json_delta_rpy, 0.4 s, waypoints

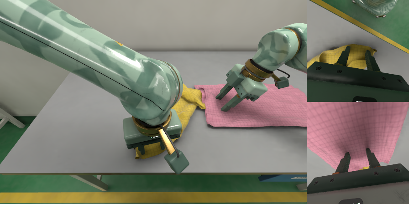R 563 -244 160, 0 28 -96, -100 1 0, 46. L 401 3 162, 0 0 -100, -23 97 0, 44. Base. Head 0 48. Camera 268 0 488, 67 0 -74, 0 -100 0

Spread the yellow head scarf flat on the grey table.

{"right": {"position": {"x": -0.2, "y": 0.0, "z": -2.7}, "rotation": {"roll": 0.0, "pitch": 0.1, "yaw": 0.0}}, "left": {"position": {"x": -0.3, "y": -0.1, "z": -2.6}, "rotation": {"roll": 0.0, "pitch": 0.1, "yaw": 0.3}, "grip": 0.37}}
